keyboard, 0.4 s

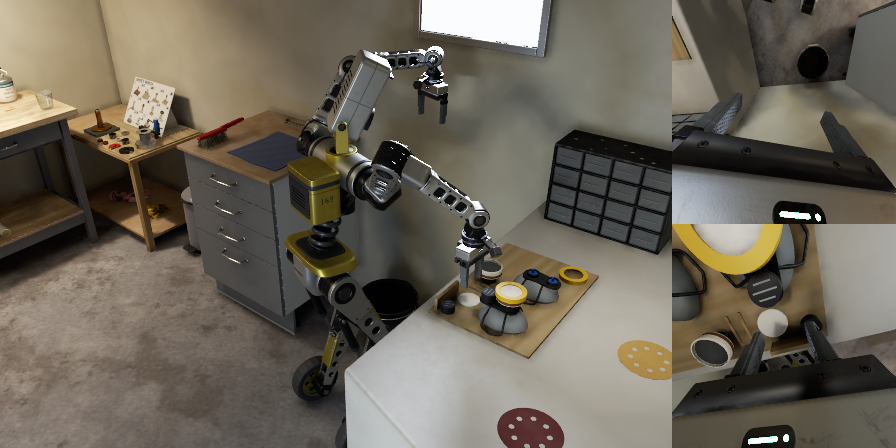R 351 1044 1465, 1 100 0, -71 1 -70, 57. L 312 788 2108, 0 100 0, -51 0 86, 110. Base. Camera 1160, -2 50 86, 100 4 0

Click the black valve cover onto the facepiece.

R> a44 f15 s7
